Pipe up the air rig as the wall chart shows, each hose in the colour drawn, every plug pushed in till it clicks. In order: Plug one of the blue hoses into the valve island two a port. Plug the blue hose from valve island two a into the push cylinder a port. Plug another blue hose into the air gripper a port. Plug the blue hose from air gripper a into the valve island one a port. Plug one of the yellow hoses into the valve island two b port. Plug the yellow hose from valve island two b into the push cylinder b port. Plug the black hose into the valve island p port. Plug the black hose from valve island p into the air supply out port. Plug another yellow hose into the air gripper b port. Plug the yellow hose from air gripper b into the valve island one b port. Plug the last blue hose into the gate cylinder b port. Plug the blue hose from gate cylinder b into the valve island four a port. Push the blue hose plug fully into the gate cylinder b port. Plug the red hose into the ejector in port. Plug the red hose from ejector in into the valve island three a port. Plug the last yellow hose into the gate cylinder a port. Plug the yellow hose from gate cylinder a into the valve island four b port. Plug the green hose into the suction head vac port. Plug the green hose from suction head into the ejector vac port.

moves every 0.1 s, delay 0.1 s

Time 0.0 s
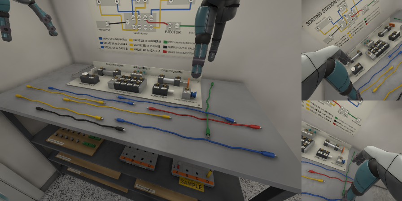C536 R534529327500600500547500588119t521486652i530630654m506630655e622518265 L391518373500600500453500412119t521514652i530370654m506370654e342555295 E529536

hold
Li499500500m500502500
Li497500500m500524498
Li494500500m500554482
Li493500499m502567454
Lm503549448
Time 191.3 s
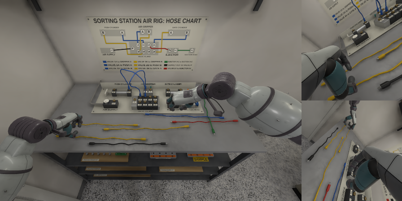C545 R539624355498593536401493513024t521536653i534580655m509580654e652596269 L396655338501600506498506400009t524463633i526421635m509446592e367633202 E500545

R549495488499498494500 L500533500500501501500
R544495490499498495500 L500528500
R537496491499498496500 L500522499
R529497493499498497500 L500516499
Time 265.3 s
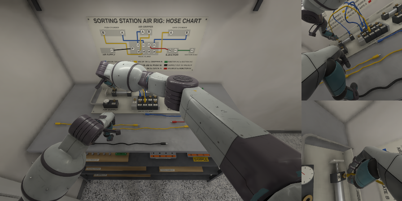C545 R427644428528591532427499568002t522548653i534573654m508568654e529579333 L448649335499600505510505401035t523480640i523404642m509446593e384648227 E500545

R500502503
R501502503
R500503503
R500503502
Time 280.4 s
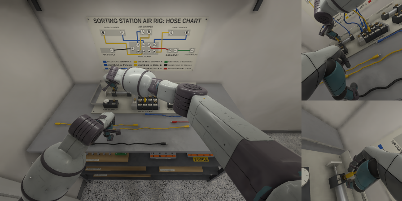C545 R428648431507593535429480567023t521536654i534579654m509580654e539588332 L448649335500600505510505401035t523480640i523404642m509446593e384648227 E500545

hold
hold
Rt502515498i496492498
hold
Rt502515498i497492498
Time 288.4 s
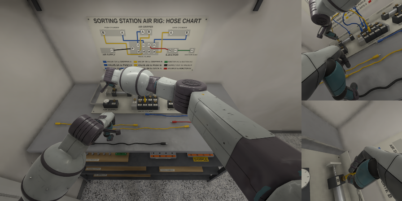C545 R427645430512591540428480567009t524550651i530579655m509579654e538584334 L448649335500600505510505401035t523480640i523404642m509446593e384648227 E500545

hold
R500501500t499503499
R501502499
R502503498
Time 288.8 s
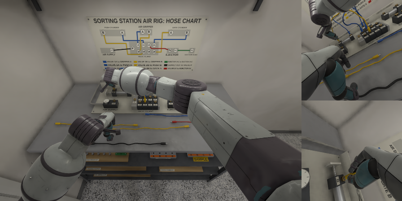C545 R427645430512591540428480567008t523551651i530579655m509579654e538584334 L448649335500600505510505401035t523480640i523404642m509446593e384648227 E500545

R503503498
R502504500t500501499
R501504501
R500504500
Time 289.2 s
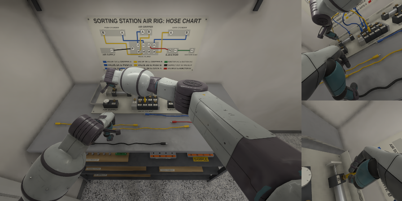C545 R428646430512591540428480567007t522552650i530579655m509579654e539584334 L448649335500600505510505401035t523480640i523404642m509446593e384648227 E500545

R500504500
Rt501500500i499499500
hold
Rt501500501
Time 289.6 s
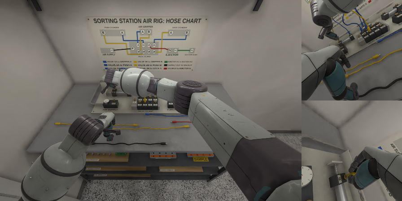C545 R428647430512591540428480567008t522551650i529579655m509579654e539585333 L448649335500600505510505401035t523480640i523404642m509446593e384648227 E500545

Rm500499500
hold
Rt499496502i504497499
Rt500505498i504493498m500494498
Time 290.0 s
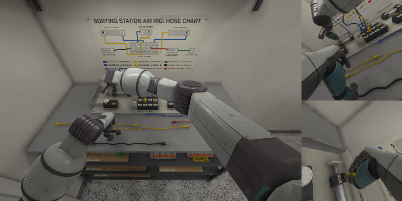C545 R428647430512591540428480567008t523550651i529579655m509579654e539585333 L448649335500600505510505401035t523480640i523404642m509446593e384648227 E500545

R499501501t501515494i502489496m500490496
R498501501t501514494i500493497m500494497
Rt501512496i500494499m500494498
R498501500i500495499
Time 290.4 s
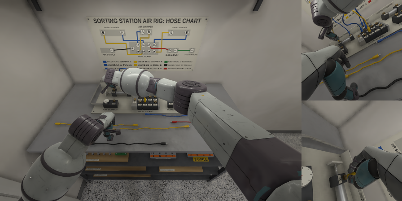C545 R427647430512591540428480567004t522551651i533574653m509577653e538585333 L448649335500600505510505401035t523480640i523404642m509446593e384648227 E500545

Rt502514495i499494499m499493498
Rt502517494i499493498m499491497
Rt503519492i499493497m499490496
hold
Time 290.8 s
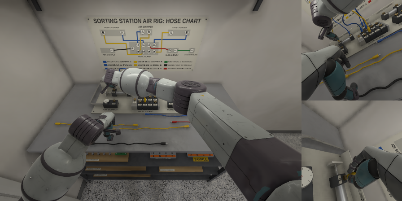C545 R427647430512591540428480567003t522551651i533573654m508576654e538585333 L448649335500600505510505401035t523480640i523404642m509446593e384648227 E500545

Rt503520492i498491497m500489496
hold
hold
hold
R500503499505500502500
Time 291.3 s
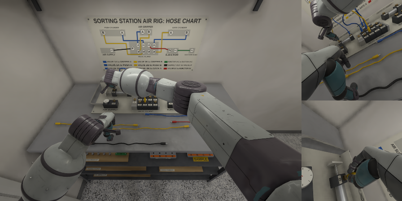C545 R427647430512591540428480567002t522552651i533572654m509576654e538585333 L448649335500600505510505401035t523480640i523404642m509446593e384648227 E500545

R501504497509500503500
R502505496510500503500
R502506498508500503500e511512497
R501507499504500503500
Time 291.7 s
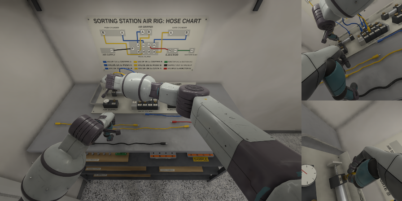C545 R427648429509586550429470564002t522552651i533572654m509576654e542589332 L448649335500600505510505401035t523480640i523404642m509446593e384648227 E500545

R501509501501499503500
R501510502
R501511502499500501500
hold
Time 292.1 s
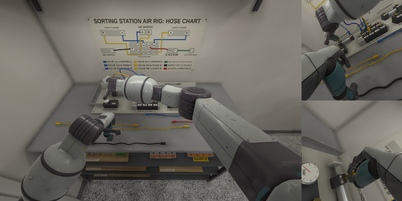C545 R427648429505585552430466563001t522552651i533572654m509576654e544592332 L448649335499600505510505401035t523480640i523404642m509446593e384648228 E500545

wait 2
Rt503517493m500488495
R501509503499500500500t503518492
R501509503498500501500t503519492i498490496m500487494
R502510503496500501500
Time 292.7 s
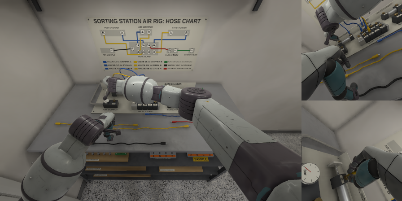C545 R427649429505586551430466563001t521553651i533572654m509577654e544592332 L448649335499600505510505401035t523480640i523404642m509446593e384648228 E500545

R502511503496500501500
R502512504496500501500
R502513504496500502500
R502514503497501502500
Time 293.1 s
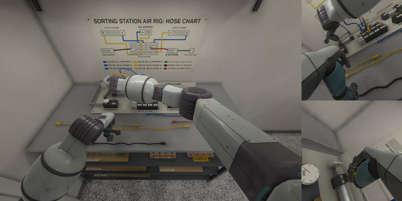C545 R428649429502588548431467564000t521554650i533572653m509577654e545592332 L448649335499600505510505401035t523480640i523404642m509446593e384648228 E500545

R502515502500501501500
R502515502502500500500
R502515502502500500500
hold
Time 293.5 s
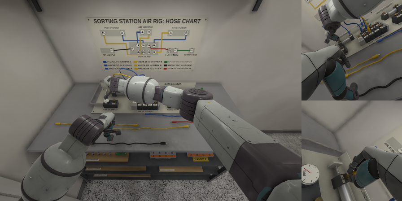C545 R428649429500587549432464564000t520555650i533572653m509578654e546594332 L448649335499600505510505401035t523480640i523404642m509446593e384648228 E500545

hold
hold
R499507503t502508497i499495499m500492498
R498502503t500501500i500500501m500499500
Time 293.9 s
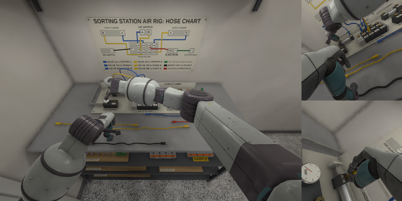C545 R428650429499587550433463564000t520555650i533572653m509578655e546595331 L448649335499600505510505401035t523480640i523404642m509446593e384648228 E500545

R498501503t500499500i500501500m500501500
hold
Rt501500499i500501499m500500499
Rt501500500i500502500m500500499
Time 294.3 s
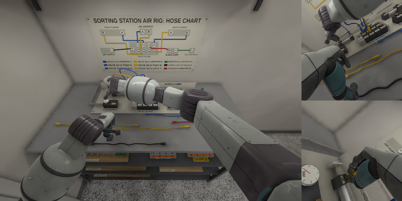C545 R428649428500587549432464564004t519553650i534573653m509580655e546594331 L448648334500600505510505401035t523480640i523404642m509446593e384648227 E500545

Rt501497500i500505500m500503499
Ri500505500m500504499
R499501503499500498500t501497500i499504500
R498499505497500496500i500501500m500501500
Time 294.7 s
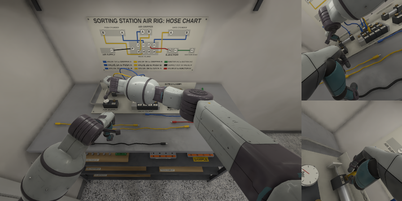C545 R428649428500587549432464564011t520550650i534578653m509584654e546594331 L448648335500600505510505401035t523480640i523404642m509446593e384648227 E500545

R497495506496500494500i500498500m500498500
R497494506494500493500t500501499i500497500m500497500e483477506
R498493506494500493500t500503499i500497500m500496500e482476506
R498492505494500493500
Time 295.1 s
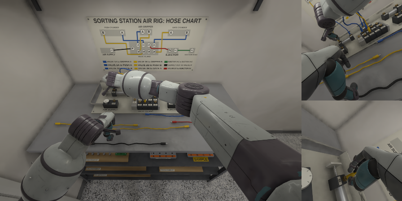C545 R427647431508590544430474566013t521546651i533577653m509582654e541587333 L448648335499600505510505401035t523480640i523404642m509446593e384648227 E500545

Rt500506498
R499499500498500498500
Rt500507498
hold
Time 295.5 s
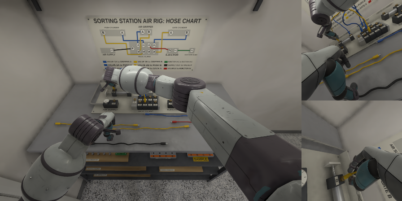C545 R427645431513591540428481567009t520548650i533576653m509580654e537582334 L448649335500600505510505401035t523480640i523404642m509446593e384648227 E500545

hold
Rt502492503i500504501m500499500
R499502499t502490503m500496500
R500502499t502490503
R501503499m500496500
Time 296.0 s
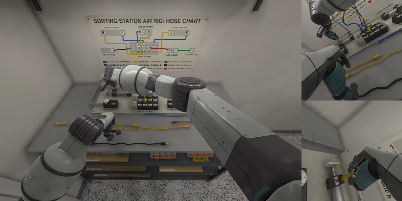C545 R427645431513591540428481567014t520544652i533578654m509579654e536582334 L448649335500600505510505401035t523480640i523404642m509446593e384648227 E500545

Ri500501500m500496500
Rm500496500
Rm500496500
Ri500501500m500496500
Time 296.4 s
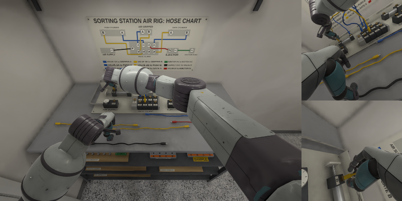C545 R427646431513591540428481567017t521539653i533580654m509573654e537582334 L448649335500600505510505401035t523480640i523404642m509446593e384648227 E500545

Rm500496500
Rm500496500
Ri500501500m500496500
Rm500496500
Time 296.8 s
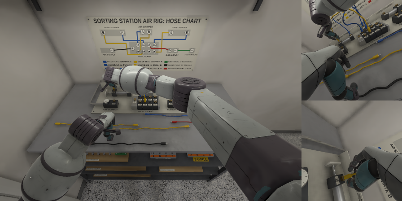C545 R427646431513591540428481567015t521539653i533581654m509569654e537582334 L448649335500600505510505401035t523480640i523404642m509446593e384648227 E500545

Rt501510497i500496499m500497498
Rt500501500i500500501m500499500
Rt500503501i500497501m500499501
Rt500496501i500497500
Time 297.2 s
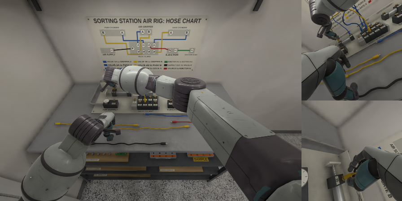C545 R427646431513591540428481567008t522544652i534579654m509565653e537582334 L448649335500600505510505401035t523480640i523404642m509446593e384648227 E500545

Ri500494499
Rt500497500i500494500
hold
Ri500496500
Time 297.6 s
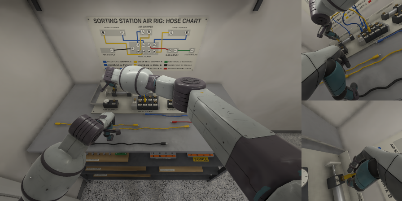C545 R427646431513591540428481567009t521540653i534575654m509564655e537582334 L448649335500600505510505401035t523480640i523404642m509446593e384648227 E500545

Ri500494500
Ri500494500
Ri500494500
Rt501511498i499496498m500495498
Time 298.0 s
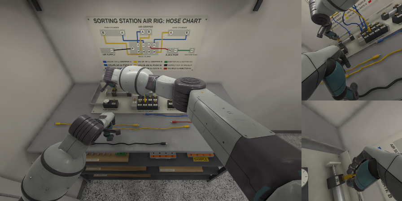C545 R427646431513591540428481567007t521539653i534569655m509564655e537582334 L448649335500600505510505401035t523480640i523404642m509446593e384648227 E500545

Rt502515496i498495497m500493497
hold
Rt502512497i498491497m499496498
R500499500t502510498
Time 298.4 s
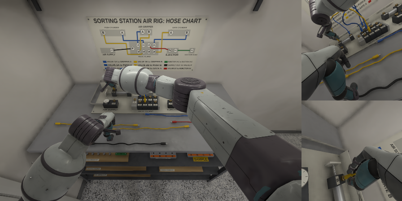C545 R427646431513591539428481567000t521544652i534571655m509559653e537582334 L448649335500600505510505401035t523480640i523404642m509446593e384648227 E500545

hold
Rt502511497i498489496m500497499
hold
hold
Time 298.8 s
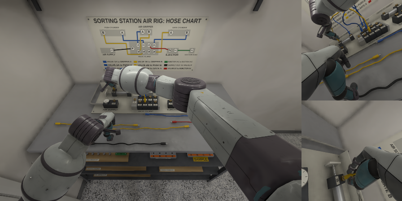C545 R427646431513591539428481567000t520544653i534570655m508558652e537582334 L448649335500600505510505401035t523480640i523404642m509446593e384648227 E500545

hold
hold
Rt503513496i497488496m500497498
R500501499t503514496
R500502499
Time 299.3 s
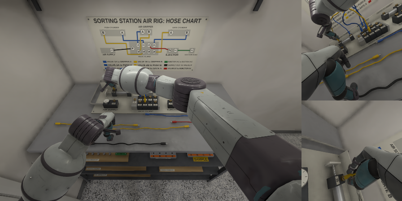C545 R427646431513591539428481567000t520544653i534570655m508557652e537582334 L448649335500600505510505401035t523480640i523404642m509446593e384648227 E500545

R500503500m499497499
R501505500500500501500
R502507500500500502500t504517495i497486495m499495498
R503509501t505520493i497485494m499494496
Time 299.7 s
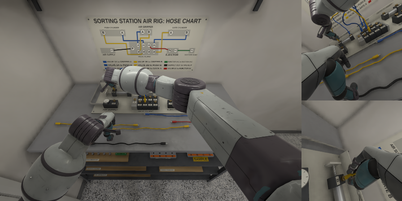C545 R427646431512591540428480567000t520545653i534570655m508557653e537583334 L448649335500600505510505401035t523480640i523404642m509446593e384648228 E500545

R503511502500500501500t505523491i497483493m499492495
R503512502500500501500t506526490i496481492m499491494
R504514502500500501500t507528489i495480492m499490494
R504512502500500501500t507529488i494480491m499489493
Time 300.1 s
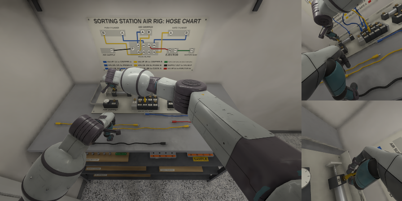C545 R427648431510591540429478567000t519546652i535569655m507556652e538585334 L448649335500600505510505401035t523480640i523404642m509446593e384648228 E500545

R505511502499501501500i494480491
Rt505531487i495481493m498489494
hold
hold
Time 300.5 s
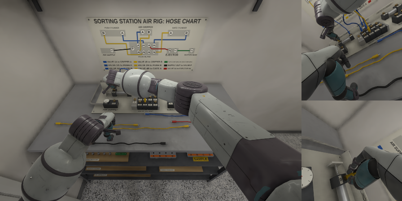C545 R427649431507592539430477567000t521547652i534570656m508556652e539586334 L448649335500600505510505401035t523480640i523404642m509446593e384648228 E500545

R503508503
Rt504531487m498490494 Lt501498497i501501497
R503504503t503521492i496488495m499498497 Lt502495493i502505493
R503500503t501502498i498501497m501513501 Lt502492494i502508494
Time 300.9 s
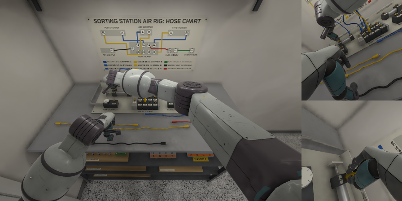C545 R427649431507592539430477567000t521547652i535570656m508556652e539586334 L448649335500600505510505401033t523479638i524405640m509446593e384648228 E500545

Rt500488501i500509498m501522502 Lt500490496i501509497
Rt500484502i500510499m501519503 Lt500491499i501510500
R501499501t500484502i500511500m500520503 Li501505500
Rt500493500i499506500m500509500 Lt501496500i501505500
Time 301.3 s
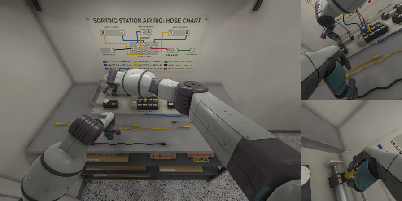C545 R428649431508592539430477567022t521536653i535580654m509577654e540586333 L448649335500600505510505401017t524468633i525416635m509446593e384648227 E500545

Rt500499500i499501500m500504500 Lt501500500i500504500
Lt499500500i500503500
Lt500498500
R500500500500499500500t500501500 Lt500496500
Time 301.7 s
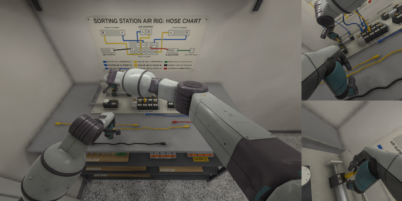C545 R428648431508592539430477567030t521533653i534583655m509583654e540585333 L448649335500600505510505401013t524466633i526420635m509446593e384648227 E500545

R499490498500494500500 Lt500498499i500503499m500500499
R497479496500489500500 Lt499500500i500501500
R494474493500485500500e514479508 Lt500500499i500501500
R491477488500482500500e513478508 Lt500499500i500499500
